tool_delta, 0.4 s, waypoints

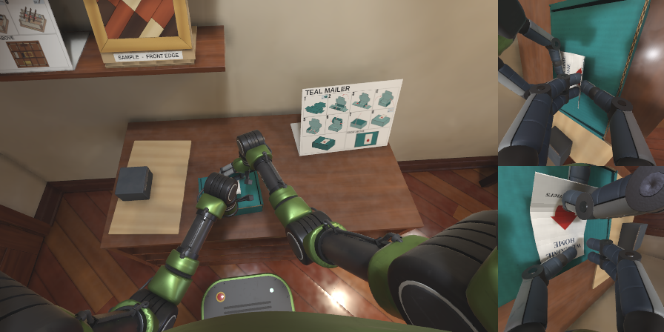R -88 858 426, -65 75 -16, -72 -67 -18, 14, tips 0 -15 144, 12 17 147, -12 17 147. L -69 844 356, 0 81 58, 13 58 -81, 0, tips 0 6 144, 12 -6 146, -12 -7 146. Base. Camera 956, 0 87 49, 100 0 0

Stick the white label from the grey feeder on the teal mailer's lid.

R500499502500500500508t500492502i500500500m500500500 L500500500500500500501t500503500i500497500m500497500 B500500500
